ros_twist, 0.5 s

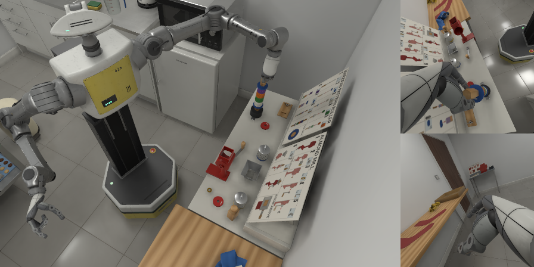R 309 -527 946, 85 17 -49, 24 -97 7, 48, tips 11 7 134, 16 95 136, 7 47 80, -11 44 71. L 485 639 1100, -20 37 -91, -45 79 42, 14, tips 15 -29 134, 16 -70 135, 7 -49 68, -11 -47 60. Base. Camera 983 -332 2064, -41 41 -81, 71 70 -1

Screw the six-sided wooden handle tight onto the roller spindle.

right_twist: {linear: {x: 0.000, y: 0.000, z: 0.000}, angular: {x: 0.00, y: 0.00, z: 0.00}}
right_gripper: {position: 0.048}
right_thumb: {thumb_x: 0.000, thumb_y: 0.000, thumb_z: 0.000}
right_index: {index_x: 0.000, index_y: 0.000, index_z: 0.000}
right_middle: {middle_x: 0.000, middle_y: 0.000, middle_z: 0.000}
right_ring: {ring_x: 0.000, ring_y: 0.000, ring_z: 0.000}
left_twist: {linear: {x: -0.007, y: 0.001, z: -0.001}, angular: {x: 0.01, y: 0.00, z: -2.19}}
left_gripper: {position: 0.000}
left_thumb: {thumb_x: 0.000, thumb_y: 0.000, thumb_z: 0.000}
left_index: {index_x: 0.000, index_y: 0.000, index_z: 0.000}
left_middle: {middle_x: 0.000, middle_y: 0.000, middle_z: 0.000}
left_ring: {ring_x: 0.000, ring_y: 0.000, ring_z: 0.000}
cmd_vel: {linear: {x: 0.000, y: 0.000}, angular: {z: 0.000}}
